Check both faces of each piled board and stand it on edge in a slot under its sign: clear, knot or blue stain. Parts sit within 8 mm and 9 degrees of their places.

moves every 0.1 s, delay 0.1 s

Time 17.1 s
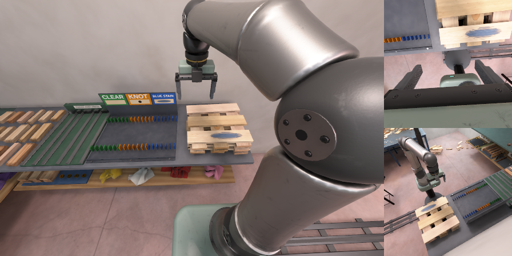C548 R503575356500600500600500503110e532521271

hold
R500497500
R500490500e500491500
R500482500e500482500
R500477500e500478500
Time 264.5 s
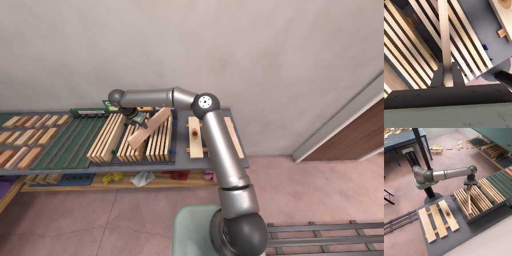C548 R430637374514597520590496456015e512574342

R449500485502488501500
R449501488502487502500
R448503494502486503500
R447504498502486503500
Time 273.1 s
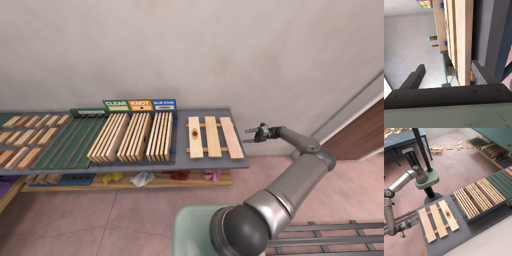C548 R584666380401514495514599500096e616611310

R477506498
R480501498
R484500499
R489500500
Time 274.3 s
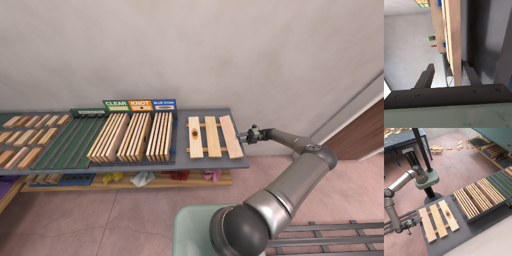C548 R571671379401514495514599500056e616610310

R500501501501506495500
R500503501503510491489
R500504501504512489500
R500505502504513488489
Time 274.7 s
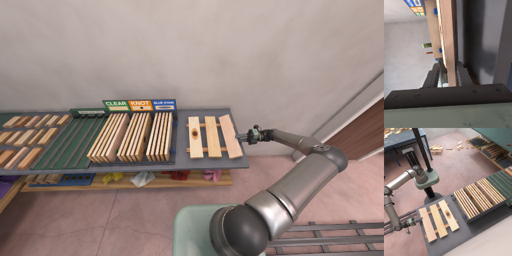C548 R570671380402521503521598501035e618604307

R501505502504513488500
R501504501504511490500
R500502500503507494500
hold
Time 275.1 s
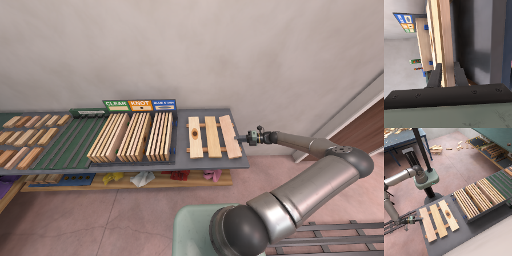C548 R571673381410537522538593501024e620594298

R501500500
hold
R500500500500500500476
hold
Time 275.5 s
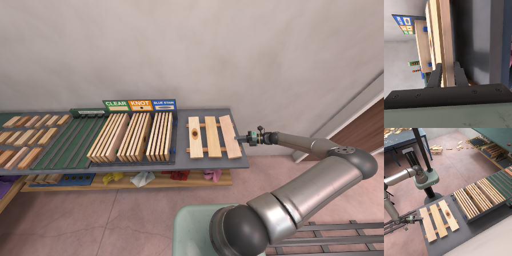C548 R571674380411538525540592501024e620593297

hold
hold
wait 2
R500496500501500497500
R499490500501500495500
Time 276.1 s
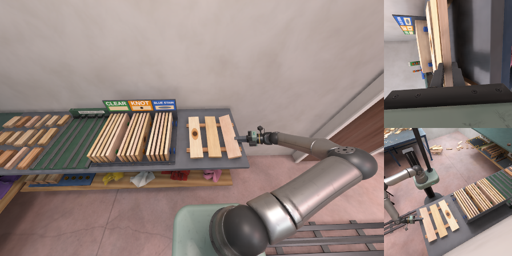C548 R571674380411538525540592501015e620593297

R496479500501499491500e492470495
R493471500501499488500
R489466499501500485500
R484466499501500484500
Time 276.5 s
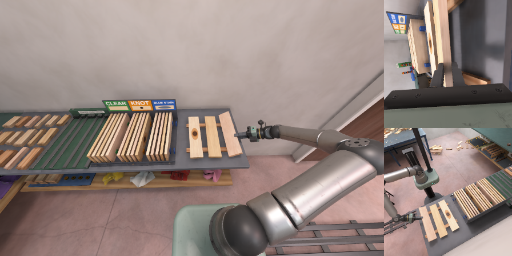C548 R568664380418552525554584502015e616580295

R478468500502499483500
R474471500502499483500
R468475499501499483500
R463478498501500483500
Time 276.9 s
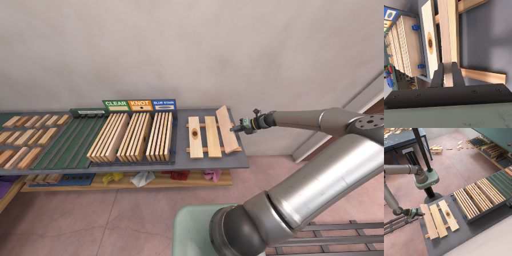C548 R558651380435571526574567503015e601556294

R459482499502500483500
R457486498502499484500
R456490499501499485500
R456492499501500486500
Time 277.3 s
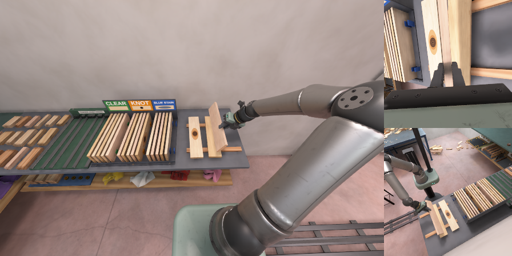C548 R540644380455585527589545504015e578538294

R459494499501500487500
R464496499501499489500
R468498499501499490500
R471499499501500491500
